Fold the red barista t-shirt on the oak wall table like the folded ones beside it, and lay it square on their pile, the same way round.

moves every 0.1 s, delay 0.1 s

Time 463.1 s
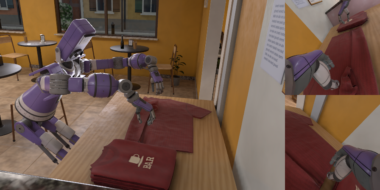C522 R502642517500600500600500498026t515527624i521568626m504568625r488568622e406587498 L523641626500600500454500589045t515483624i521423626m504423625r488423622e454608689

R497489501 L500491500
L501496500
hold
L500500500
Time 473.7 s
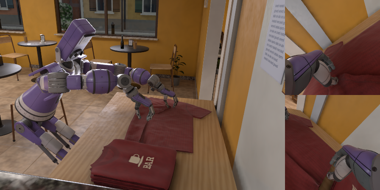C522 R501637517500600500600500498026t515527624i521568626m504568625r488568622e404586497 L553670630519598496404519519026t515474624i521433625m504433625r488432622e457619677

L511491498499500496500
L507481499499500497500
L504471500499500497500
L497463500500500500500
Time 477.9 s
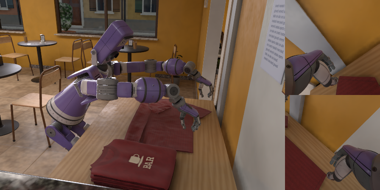C522 R557644504501600500600499496026t515527624i521568626m504568625r488568622e460588485 L608645617511599497403511520026t515474624i521433625m504433625r488432622e515606662

R504532496500502499500 L509529500
R503531497500502499500 L508529500500500502500
R502528498500502498500 L507528501500499503500
R501529498 L506528500501499503500
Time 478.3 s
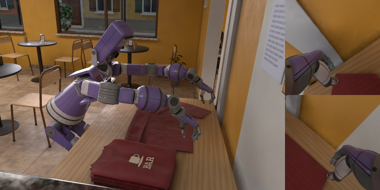C522 R559657503502600500600498494026t515527624i521568626m504568625r488568622e462592485 L612657617508600498402508520026t515474624i521433625m504433625r488432622e516612655

R501526498500502499500 L504526499501500502500
R501525498 L502524500
R501521499500501500500 L502521501500500501500
R500517499500501501500 L502517500
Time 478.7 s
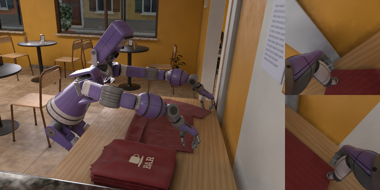C522 R559668502503600500600497492026t515527624i521568626m504568625r488568622e464597486 L613668617505600499402505520026t515474624i521433625m504433625r488432622e516616646

R500512499 L501512499
R500508500e500507501 L500508500501500501500
Le499499491
Rt500499500
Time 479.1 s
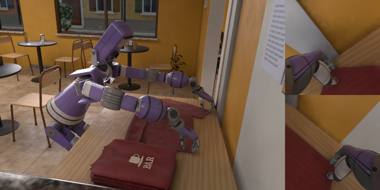C522 R559672502503600500600497491026t514527624i521568626m504568625r488568622e465599486 L613672617503600499402503520025t515473624i521433625m504433625r488432622e516618639

hold
hold
R499503500t501502500i500496500m500498500r500497500 L499502500t500499501i500502501m500503500r500504500
R498503500t501504500i500494500m500496500r500495500 Lt500497500i500504500m500505500r500506500
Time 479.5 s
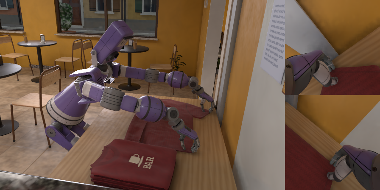C522 R559672502503600500600497491026t515527624i521567626m504568625r488568622e465599486 L613672617503600500402503520025t515473624i521433625m504433625r488432622e516617638

R497502500i500494499m500496500r500495500 L498502501t500496500i500505500m500505500r500506500
R497502500t501504500i500494499m500496500r500495500 L497502501t500495500i500506500m500505500r500506500
R497502500i500495500m500495500r500495500 L497502501500500501500i500505500m500505500r500506500
R497502500t500503500r500495500 L498502501t500496500i500506500m500505500r500506500
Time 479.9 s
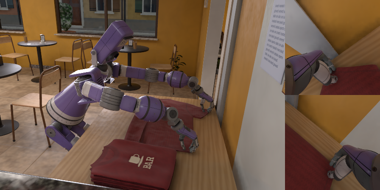C522 R558672502503600500600497491015t515531624i521560625m504563625r488561622e465599486 L612672617503600500402503520015t515469624i521439626m504439626r488440622e516618643

R497502500t500503500i500496500m500495500r500495500 L498502500t500495500i500506500m500505500r500506499
R497502500t500503500i500495500m500495500r500495500 L497502501t500495500i500506500m500506500r500506499
R497502500500500501500t500503501i500495500m500495500r500495500 L497502501500500501500t500495500i500506500m500506500r500505500
Rt501503501i500494500m500495500r500495500 L497503501t500494499i500507499m500506499r500505500
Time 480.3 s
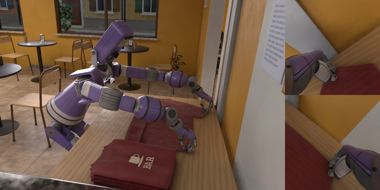C522 R557672502503600500600497491006t515535624i521555626m504557625r487555622e464599485 L611672617503600499402503520003t515464625i521446626m504446626r488448621e516618646

R498502500t500504500i500494499m500495500r500495500 Lt500494500i500507499m500506500r500504500
Rt500506500i500493498m500494500r500495500 Lt500494500m500505500
Rm500494499r500496500 Li500503499m500502500
Rt500504499i500498500m500497499 Lt502484494i499511496m500504497
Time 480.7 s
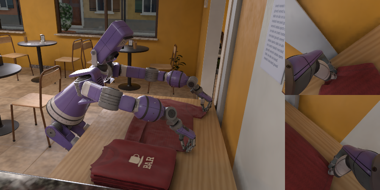C522 R556672503502600500600498491000t515537625i522551626m504553627r487549622e463599485 L611672617502600499402502520000t514462626i522449626m504452626r488453622e516618647

Rt502517494i498490496m501493496 Lt504472487i497518492m501508495
Rt503529487i497483492m501490494 Lt505463480i496524488m501510494
Rt505538481i497479490m501487493 L500502500t505469483i496520490
R500503499i497480490
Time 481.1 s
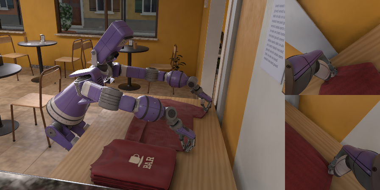C522 R556672503502600500600498491000t515538625i522549625m504550625r487547622e463599485 L611672617502600499402502520000t514453622i522453625m505453625r488453622e516618647

Rt504535482
hold
Rt505535482i496479489 L500501500
L500500500
R500502500 L500499500
R500501500 L499496500
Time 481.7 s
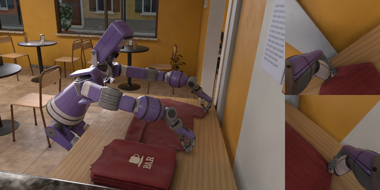C522 R556672502502600500600498491000t515541624i522550625m502549625r487547622e463599485 L611672617502600500402502520000t514453623i522453625m506453625r488453622e516618648

R499500500m503490495 L498493500
R499499500i496478489 L497490501
R499497500 L496487500
R499496500 L495484501
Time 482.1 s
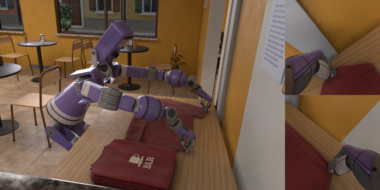C522 R556672503502600500600498491000t515542624i522550626m504550625r487547622e463599485 L610670617502600500402502520000t514453623i522453625m506452625r488453622e516617651

R498495500 L493482501
R497494500m501488494 L490480502
R497493500 L487477502500501500500t502497499i499501499m498499499r500496500
R496492500 L483473503500502500500
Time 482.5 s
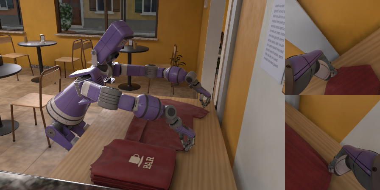C522 R556670503502600500600498491000t515543624i522550626m504550626r487547622e462598484 L607663618502600500402502520000t514453623i522453625m506452625r488453622e515614657

R495492501 L481474503t503488495i498508496m499503498r500497500
R496495501 L487483502500502501500t503485493i499511495e495489515
L495494501500501501500t502492496i500507497m500502499
L500500500t501502500i500501500m500499500
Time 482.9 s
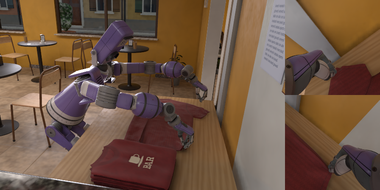C522 R554667503502600500600498491000t515543624i522550626m505551626r487547622e460596483 L600653619502600500402502522000t513452622i522450625m503450625r488449621e513610667

Lt500504500i499500500
Li499500500m500499501
hold
hold
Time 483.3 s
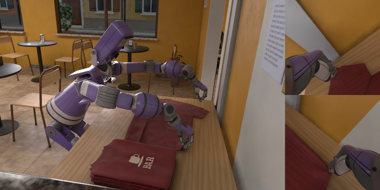C522 R554667503502600500600498491000t515543624i522550626m505551626r487547622e460596483 L600653619502600500403502522000t513454622i523449625m503450625r488449621e513609667

hold
L502501500t500504501i501498501m499497501r500498500
L503502500t500513502i501489502m499488502r499491501
L505504500t500523502i502481502m498480502r500480501
L507506500500500499500t500522501i500481501m500481500r500484500
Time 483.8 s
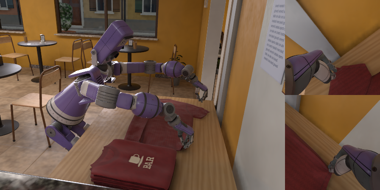C522 R554667503502600500600498491000t515543624i522550626m505551626r487547622e460596483 L601654619501600500402501522005t513463623i523444627m502442627r487443622e514609666

L509509500500499499500t501514500i500484500m501487499r501492499
L510511500i498491497r500494499
L510512500500499499500i499495497m501498499
L509513501500499499500t501500500i499498498m501500499
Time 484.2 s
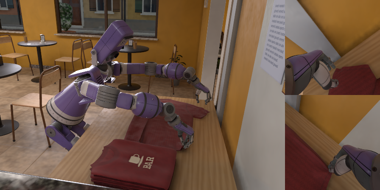C522 R554667503502600500600498491000t515543624i522550626m505551626r487547622e460596483 L605657619502600500402502521039t514481623i522428627m503425626r488428621e515611662

L508513500
L507514500500499499500t500499501
L505515500t501499501m500501500
L504516501
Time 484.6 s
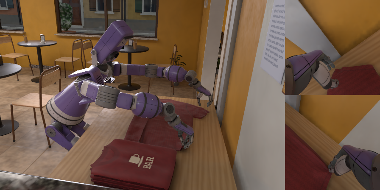C522 R554667503502600500600498491000t515543624i522550626m505551626r487547622e460596483 L608663619503600499402503520039t514480624i522426626m504426626r487426621e515614658

L504516500
L503516499500500501500
L502515500
L502512500
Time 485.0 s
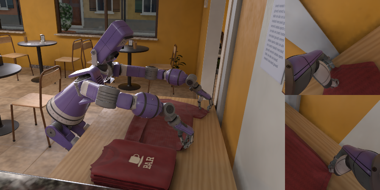C522 R554667503502600500600498491000t515543624i522550626m505551626r487547622e460596483 L609669619503600500402503520038t515480624i522426626m504427626r487426621e516617654

L501509500
L500505500
L500503500
Li499500499
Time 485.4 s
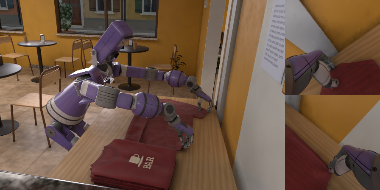C522 R554667503502600500600498491000t515543624i522550626m505551626r487547622e460596483 L610672619503600499402503520038t515480624i522426626m504427626r487426621e516619652

hold
hold
L499503500t500497500i500502500m500503500r500502500
L498503500t500495500i500504501m500506500r500504500
L497503501r500504500
